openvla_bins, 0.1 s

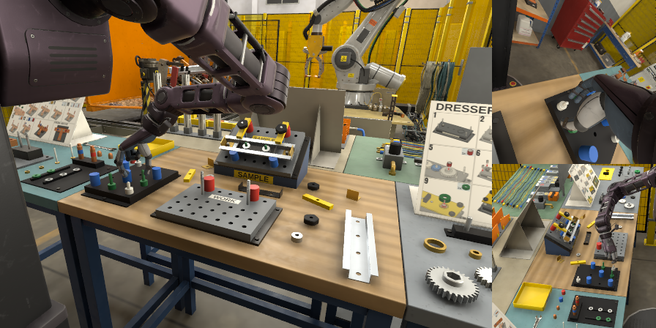R -281 20 759, -2 94 33, -99 2 -12, 37, tips 12 14 104, 20 64 106, 5 64 105, -8 34 56, -18 33 50. Base. Camera 366, 2 -94 -34

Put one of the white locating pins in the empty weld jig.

125 138 131 128 128 128 118 128 128 128 128 128 128 128 128 128 128 128 128 128 128 128 128 128 128
